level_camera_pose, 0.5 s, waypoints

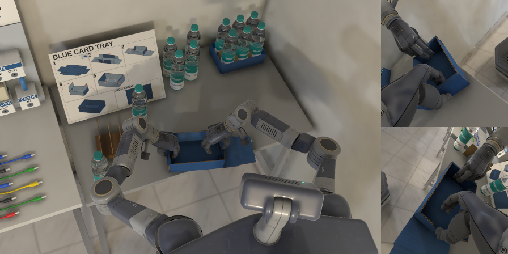R 209 1582 933, 12 99 2, -98 13 -15, 41, tips 13 19 123, 24 76 125, 6 76 125, -10 40 66, -21 39 59. L 21 1603 904, 4 100 1, -99 4 -10, 4, tips 15 -36 124, 23 -55 124, 7 -55 123, -10 -44 56, -22 -41 51. Base. Camera 1635, 6 84 54, 100 -7 0
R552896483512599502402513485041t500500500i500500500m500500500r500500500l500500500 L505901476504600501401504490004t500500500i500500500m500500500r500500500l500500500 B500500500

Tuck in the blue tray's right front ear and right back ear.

R554900483526596504405526485000t505539489i498477495m499478494r500500495l501501495 L505901476504600500401504490000t502475489i498512495m499511494r500501501l500501502
